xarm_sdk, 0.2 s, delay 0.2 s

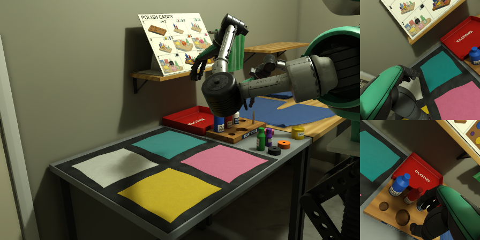R 558 -227 966, 1 0 -100, 100 -5 1, 40, tips 15 19 124, 21 74 126, 4 74 126, -12 75 122, -28 76 109. L 522 85 1136, 0 0 -100, -100 0 0, 96, tips 15 12 123, 21 -106 124, 4 -106 125, -12 -107 122, -28 -104 102. Base. Camera -217 1057 1365, 65 -70 -30, -74 -67 -3
right.set_servo_cartesian([557.9, -227.0, 966.4, 179.3, 0.1, 87.1])
right.set_gripper_position(352)
right.move_thumb(15.2, 19.4, 124.3)
right.move_index(20.6, 74.1, 125.9)
right.move_middle(3.8, 74.1, 125.7)
right.move_ring(-12.4, 74.7, 122.0)
right.move_little(-27.6, 76.4, 109.0)
left.set_servo_cartesian([522.2, 85.0, 1136.1, -179.8, 0.0, -90.0])
left.set_gripper_position(850)
left.move_thumb(15.1, 12.0, 123.1)
left.move_index(21.1, -105.7, 124.2)
left.move_middle(4.0, -106.2, 125.3)
left.move_ring(-12.5, -106.9, 121.6)
left.move_little(-28.1, -104.4, 102.2)
base.move(0.0, 0.0, 0.0)

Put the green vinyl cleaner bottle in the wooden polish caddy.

right.set_servo_cartesian([502.4, -189.7, 964.4, 179.9, -0.2, 71.3])
right.set_gripper_position(369)
right.move_thumb(15.2, 18.5, 124.3)
right.move_index(20.5, 74.3, 125.9)
right.move_middle(3.8, 74.6, 125.7)
right.move_ring(-12.4, 74.8, 122.0)
right.move_little(-27.6, 77.9, 109.0)
left.set_servo_cartesian([521.9, 85.0, 1136.0, -179.8, 0.0, -90.0])
base.move(-0.1, 0.0, 0.0)
